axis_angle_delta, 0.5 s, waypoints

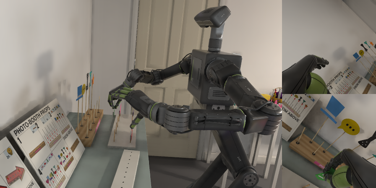R 512 -142 940, 6 0 -100, 100 -5 6, 0, tips 15 40 124, 23 51 125, 6 52 125, -9 40 59, -21 39 54. L 446 423 1107, 55 -56 -62, -43 44 -79, 96, tips 15 12 123, 21 -106 124, 4 -106 125, -13 -107 122, -28 -104 102. Base. Camera 452 1234 1371, -6 -97 -24, -100 5 8

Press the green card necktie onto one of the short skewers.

right position: 8.1 -3.9 7.3; rotation: 0.17 -0.34 -0.92 3.1; thumb: 0.1 1.2 -0.4; index: -0.1 -0.6 -0.2; middle: -0.1 -0.5 -0.2; ring: -0.1 0.2 -0.2; little: 0.0 0.1 -0.1
left position: 0.0 0.0 0.0; rotation: 0.99 -0.14 0.03 0.1
base: 0.0 0.0 0.0
